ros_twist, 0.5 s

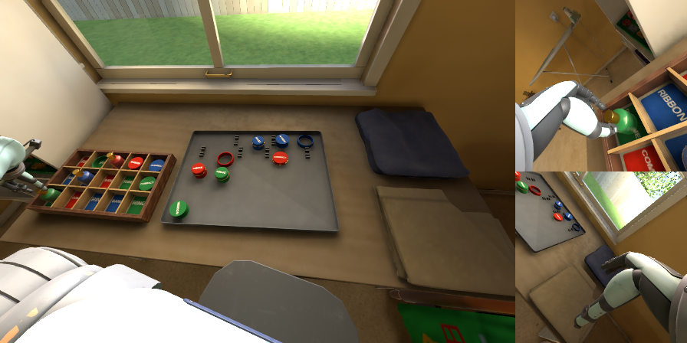R 298 -362 342, -1 0 -100, 92 39 -1, 81, tips 13 -10 103, 18 89 104, 3 90 105. L 169 813 89, -2 -1 -100, 46 -89 0, 18, tips 13 -17 105, 13 -61 106, 5 -36 62. Camera 156 27 548, 51 22 -83, 32 -95 -6

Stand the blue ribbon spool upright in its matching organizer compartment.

right_twist: {linear: {x: -0.001, y: -0.001, z: 0.000}, angular: {x: 0.00, y: 0.00, z: 0.00}}
right_gripper: {position: 0.081}
right_thumb: {thumb_x: 0.000, thumb_y: 0.000, thumb_z: 0.000}
right_index: {index_x: 0.000, index_y: 0.000, index_z: 0.000}
right_middle: {middle_x: 0.000, middle_y: 0.000, middle_z: 0.000}
left_twist: {linear: {x: 0.109, y: -0.158, z: 0.057}, angular: {x: 0.00, y: 0.00, z: -0.42}}
left_gripper: {position: 0.044}
left_thumb: {thumb_x: 0.000, thumb_y: 0.033, thumb_z: 0.000}
left_index: {index_x: 0.000, index_y: -0.033, index_z: 0.000}
left_middle: {middle_x: 0.000, middle_y: 0.000, middle_z: 0.000}
